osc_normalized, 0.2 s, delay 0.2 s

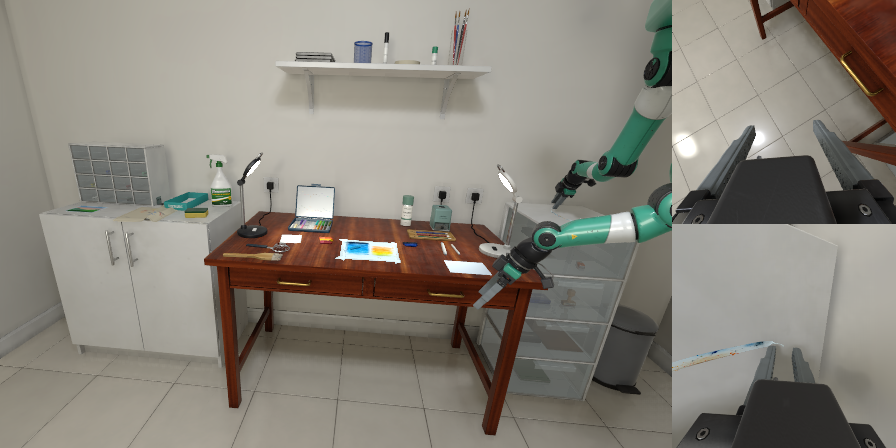R 163 -693 170, 22 -59 -78, 28 -73 63, 22. L 330 199 47, 48 0 -88, 0 -100 0, 80. Base. Camera 266 1114 517, 49 -81 -31, -85 -53 4

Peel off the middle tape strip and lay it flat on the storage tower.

[-0.050, 0.144, 0.065, -0.081, -0.035, 0.001, 0.45, 0.000, 0.000, 0.000, 0.000, 0.000, 0.000, -1.00, 0.000, 0.000, 0.000]
